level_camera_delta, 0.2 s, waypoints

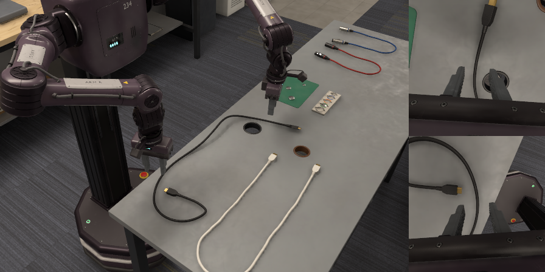R -147 880 843, 1 100 1, -96 1 26, 41. L 245 885 1150, 1 100 0, -30 0 -95, 40. Base. Camera 956, 0 66 75, 100 0 0

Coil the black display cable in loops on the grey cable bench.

R501501490500493501497 L502501500500502500500 B500500500
